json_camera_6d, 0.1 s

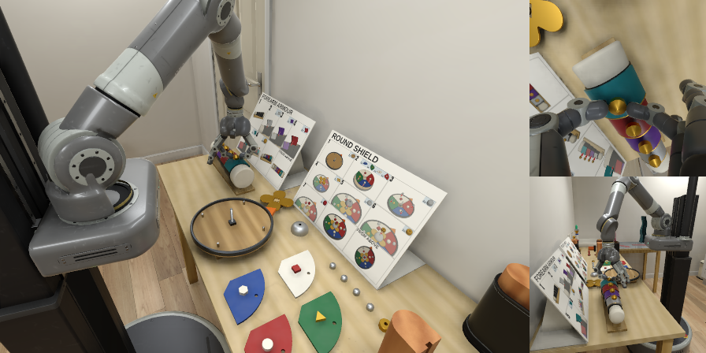R -112 -73 1126, -3 85 53, -100 -6 4, 23, tips 0 -25 157, 30 96 176, 0 22 159, -30 94 176. Base. Camera 657, 0 -85 -53
{"arm": {"position": [-0.112, -0.073, 1.126], "rotation": [-0.064, 0.526, -0.848, -0.997, -0.063, 0.036], "gripper": 0.023, "thumb": [0.000, -0.025, 0.157], "index": [0.030, 0.096, 0.176], "middle": [0.000, 0.022, 0.159], "ring": [-0.030, 0.094, 0.176]}, "base": [0.000, 0.000, 0.000]}

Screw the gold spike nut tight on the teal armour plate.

{"arm": {"position": [-0.112, -0.072, 1.126], "rotation": [-0.066, 0.527, -0.848, -0.997, -0.064, 0.038], "gripper": 0.028, "thumb": [0.000, -0.027, 0.157], "index": [0.030, 0.099, 0.174], "middle": [0.000, 0.025, 0.159], "ring": [-0.030, 0.098, 0.174]}, "base": [0.000, 0.000, 0.000]}
